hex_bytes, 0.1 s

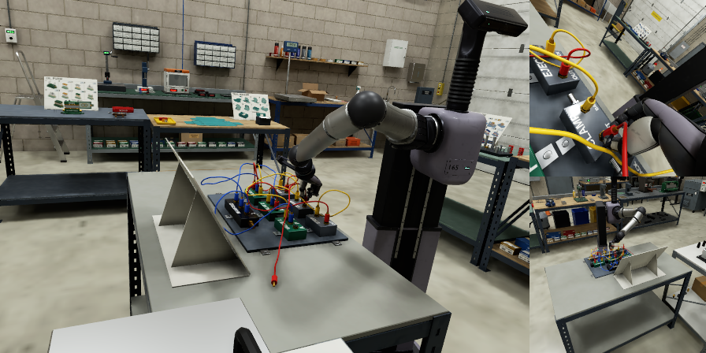R 179 426 1198, -12 98 13, 79 1 61, 5, tips 12 26 104, 14 51 105, 5 36 59, -9 35 52. Base. Camera 503, 2 29 96, 100 -8 0

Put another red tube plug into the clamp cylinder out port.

80B7FF7CD7E680E7F9CFD8008008007F48087F88008008008007F880F800800800
